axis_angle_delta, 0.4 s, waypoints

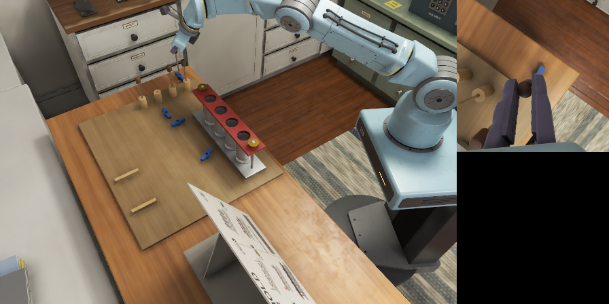R 751 -392 992, 54 -17 -83, -29 -96 1, 14. Camera 640 693 1703, -4 -64 -76, -100 7 -2

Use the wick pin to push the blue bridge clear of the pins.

position: -1.9 -1.4 1.2; rotation: 0.03 -0.07 -1.00 1.8; gripper: 0.8
